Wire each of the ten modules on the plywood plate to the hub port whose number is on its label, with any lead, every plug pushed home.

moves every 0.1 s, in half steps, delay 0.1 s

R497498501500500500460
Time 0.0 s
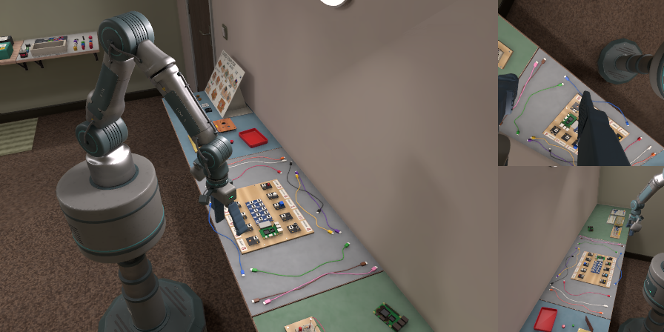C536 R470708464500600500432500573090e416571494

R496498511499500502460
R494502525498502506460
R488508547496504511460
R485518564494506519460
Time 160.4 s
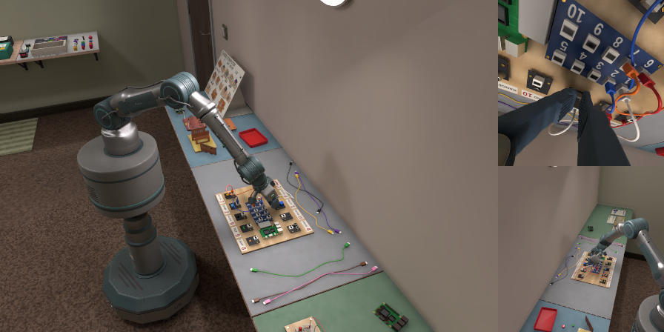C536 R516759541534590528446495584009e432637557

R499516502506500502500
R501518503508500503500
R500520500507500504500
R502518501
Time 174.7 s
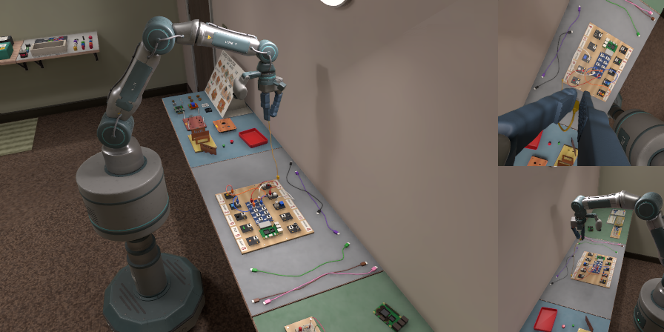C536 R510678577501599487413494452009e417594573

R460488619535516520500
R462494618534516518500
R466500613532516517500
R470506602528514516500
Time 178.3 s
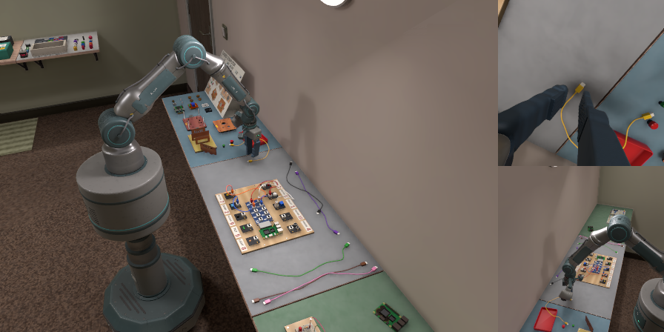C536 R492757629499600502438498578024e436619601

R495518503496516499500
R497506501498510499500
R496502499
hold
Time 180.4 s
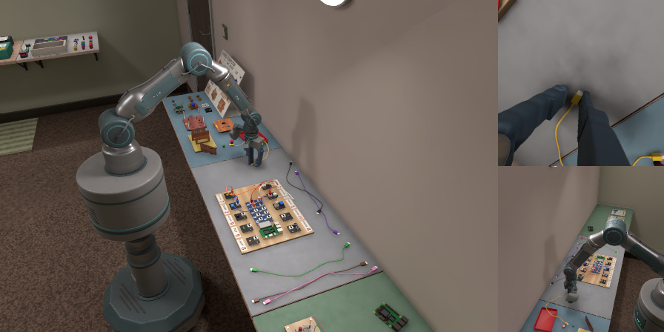C536 R494766622500600500417500556024e441625600

R508496484500460500500
R509496486500460500500
R510498489500460500500
R510498491500460500500
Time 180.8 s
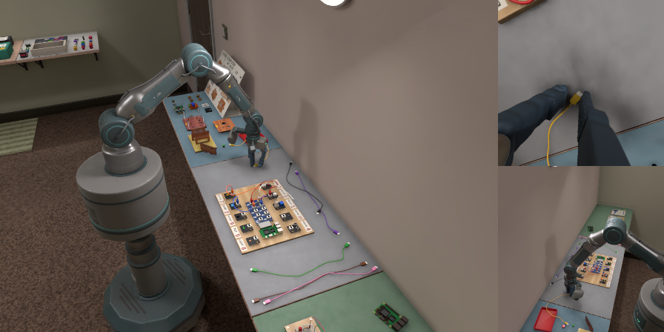C536 R496766619500600500405500530024e442626598

R508498490500460500500
R506496489500460500500
R505496491500460500500
R507496492501460498500
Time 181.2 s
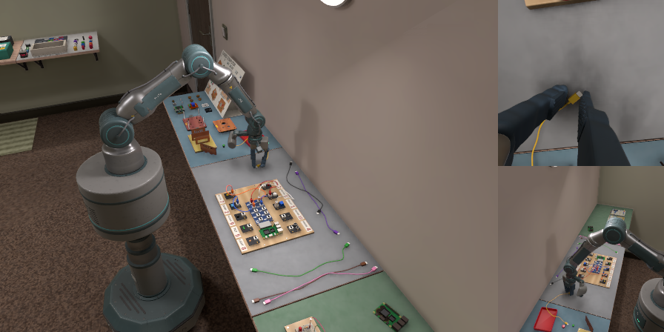C536 R498766617500600500400500502024e443626597

R508498494500460500500
R508498494500460500500
R508498496498460499500
R506498496499466497500
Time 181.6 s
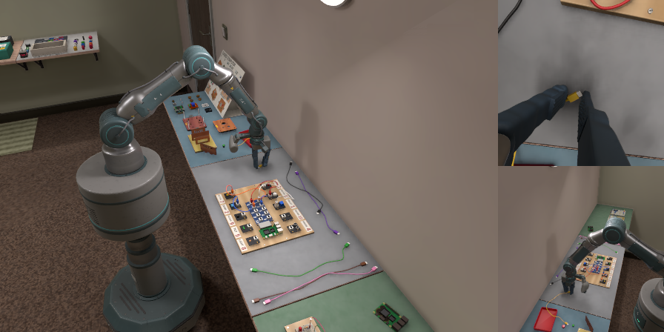C536 R500766616500600500403500474024e444627596

R503496497500476500500
R497496497500488500500
R492492497
R490488499
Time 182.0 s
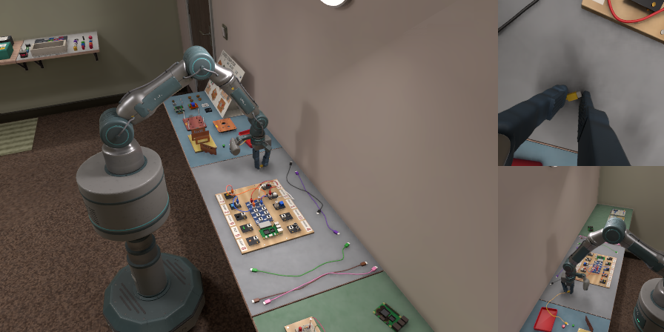C536 R501766615500600500408500460024e445627595

R492480497
R494474498
R496470499
R497478501
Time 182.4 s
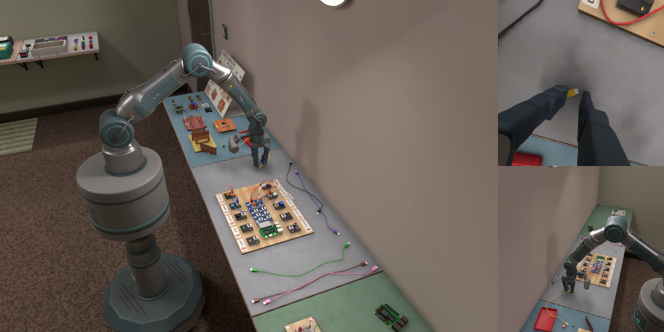C536 R500762615500600500408500460024e443625595

hold
R498496499
hold
hold
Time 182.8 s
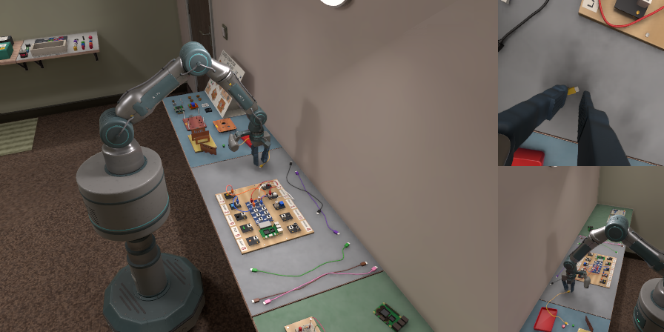C536 R500760615500600500408500461024e442623594

R502500511500516500490
R508502522500532500500
R510504527500540500500
R511504525501540498500
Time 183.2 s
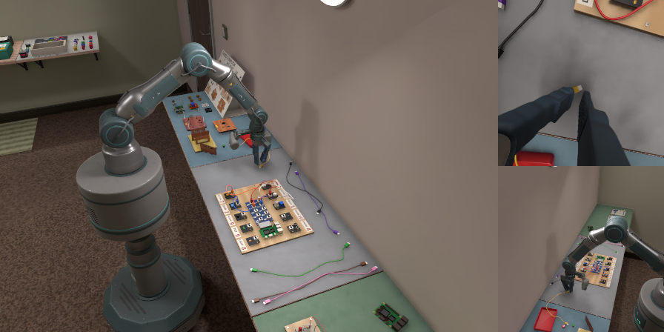C536 R501761618500600499404500473014e443624595

R511504525501542498500
R513502525500542500500
R512504527500542500500
R511504525501538498500
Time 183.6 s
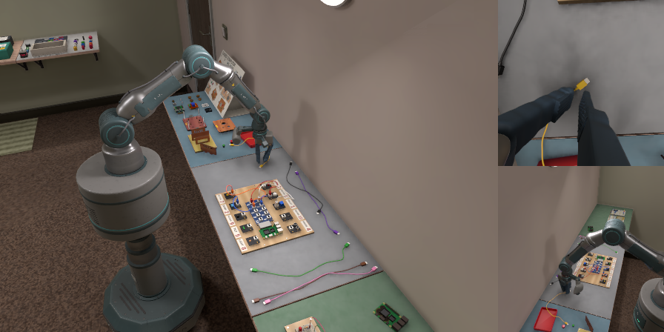C536 R504762623500600499400500502014e444627598

R505510516501524498500
R501516504
R501516496
R507506492
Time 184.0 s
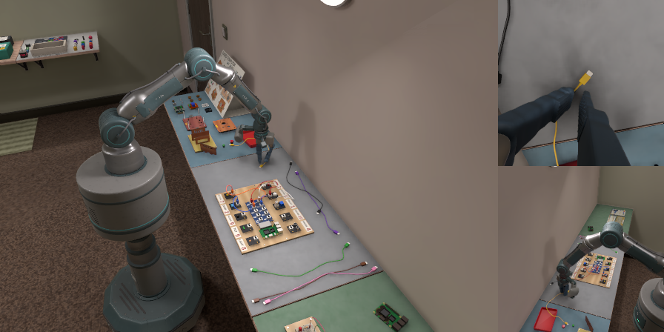C536 R505765625500600499401500517014e445631600

R506498489
R500498487
R494498487
R492498487
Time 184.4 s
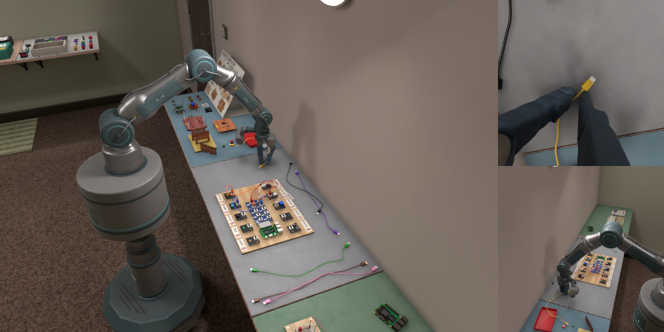C536 R507766623500600500401500516014e446632599

R490496480
R486496472
R482496465
R481498462
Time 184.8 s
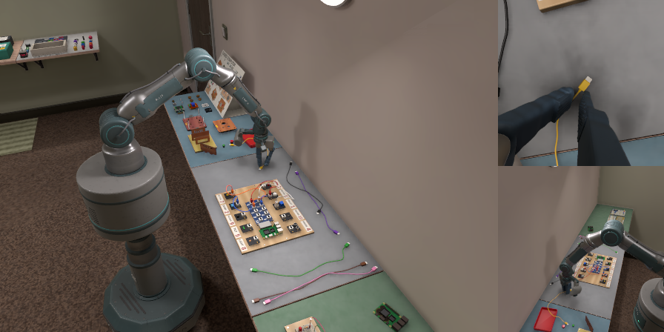C536 R505766619500600500401500516014e446630597

R480498459
R479496461
R477496461
R475498462
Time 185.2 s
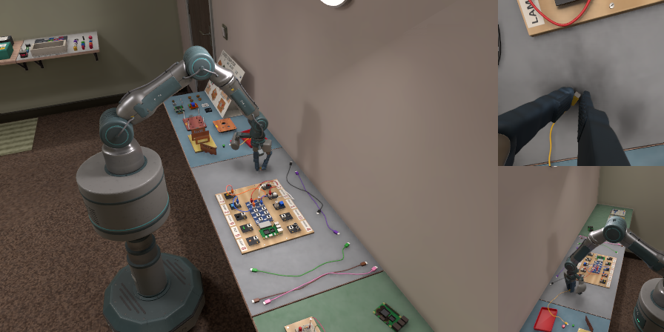C536 R501766611500600500401500516014e445627593

R475498462
R475496462
R475496462
R474496464
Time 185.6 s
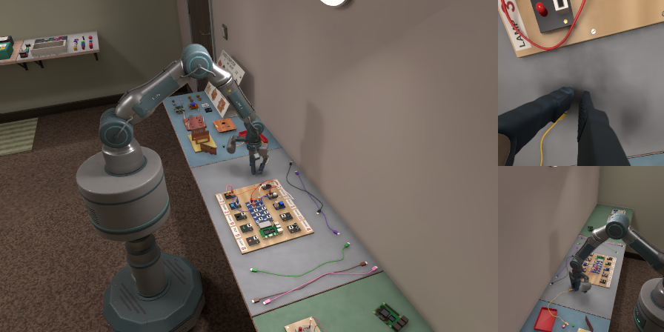C536 R497766603500600500401500516014e444624589

R479496470
R482496479
R488496492
R491492501500502500508
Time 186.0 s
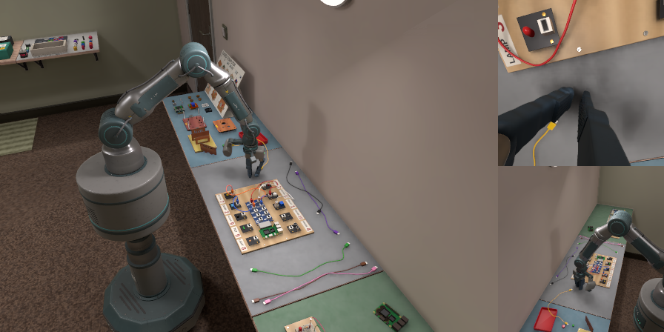C536 R493766598500600500401500516014e443621586

R492482506
R489474502500500500510
R490468492
R489470482
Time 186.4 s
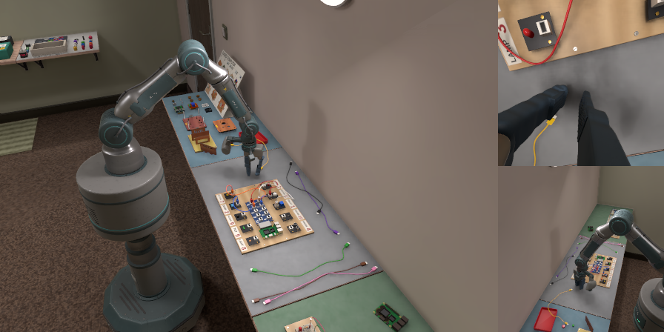C536 R492762598500600500401500517024e441619586

R492478485
R494490492
hold
hold
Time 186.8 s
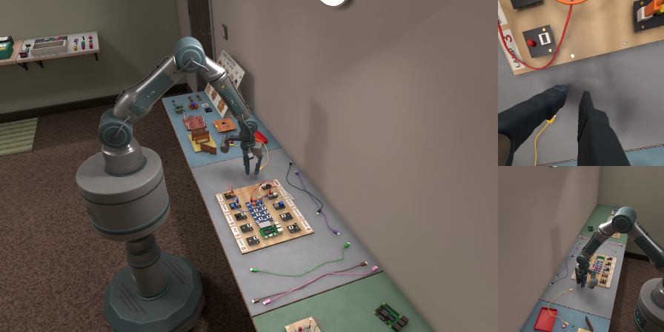C536 R491759596500600500401500517024e439615584

hold
R497496501495498503497
R497494501488498504497
R496492505481496506497
R496492507475496506500
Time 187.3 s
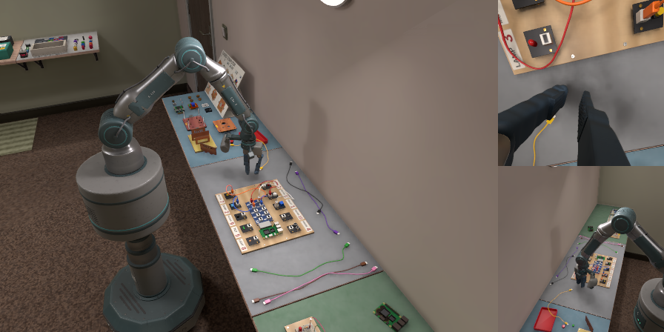C536 R491759596499600496401499516023e439616585

R496494511470494509500
R497494514465494509500
R501494517463492511500
R504496520461492510500
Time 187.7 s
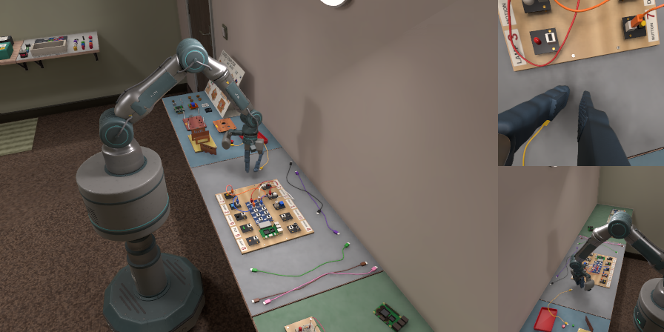C536 R490758598493597477401496513021e440620593

R506498521463492511500
R508498522463492511500
R511496523463492509500
R514496526463492509500
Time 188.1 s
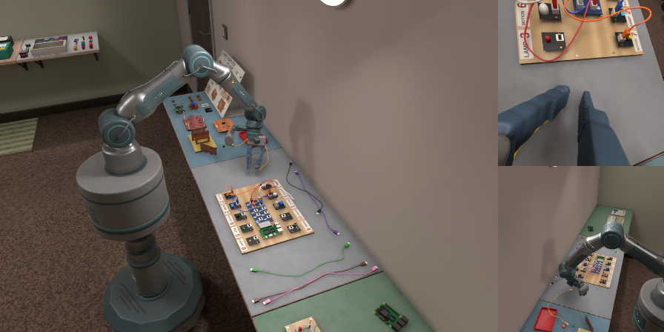C536 R492758602488587453401492509021e443630605

R516496527463492511500
R518498527463494511500
R522500529463494511500
R523500527463492509500
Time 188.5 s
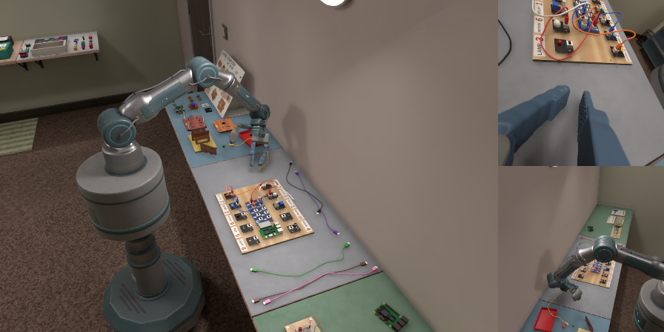C536 R496758607485571432401487507021e445647616

R520500522465492509500
R517500518470494509500
R513500513474494508500
R506500506479494506500
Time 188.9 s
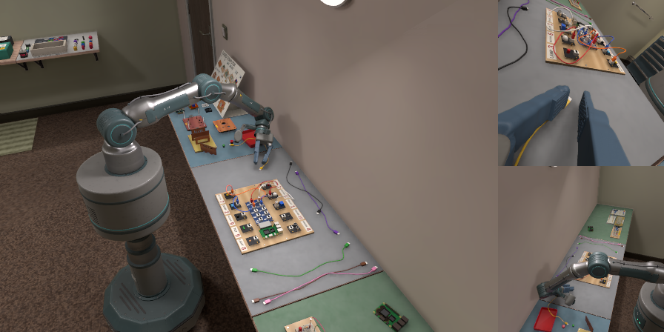C536 R500758612485553416402482507021e446668623

R502500501484496503500
R499500497491498501500
R499498497496498501500
hold
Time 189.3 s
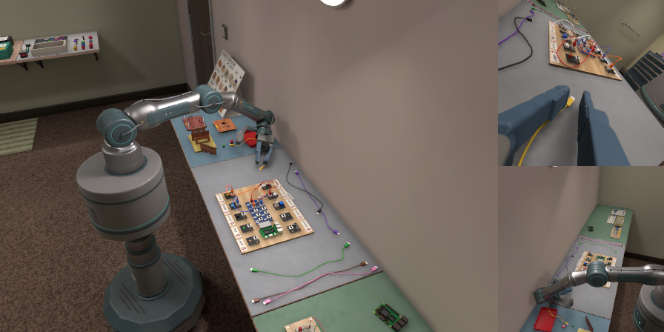C536 R502758613485542411402479506021e446680625

hold
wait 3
R498498499
hold
hold
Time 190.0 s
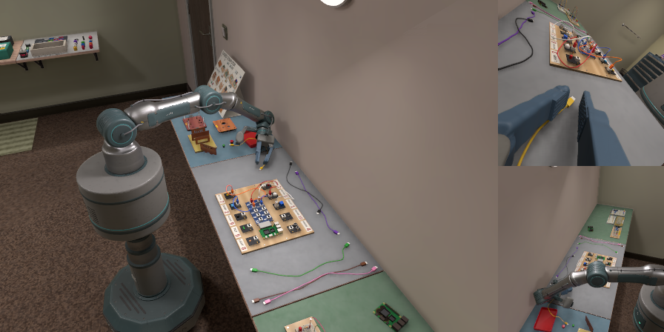C536 R502758613486542410402479506021e446680625

hold
R498506487500498500503
R499516477
R501518477500498500500
R500512487
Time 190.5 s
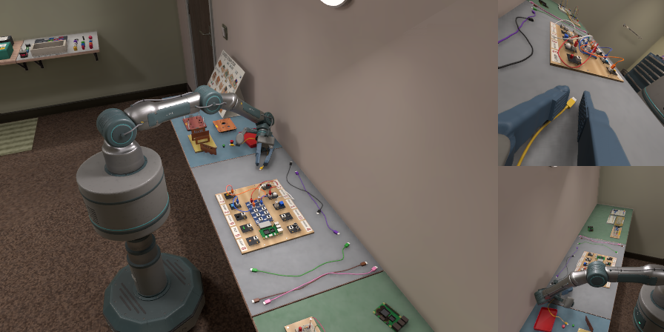C536 R502760611487542410402479505021e446680624

R499506496500498500503
R497502497500500500503
R497502497500500500500
R499502497500500500491
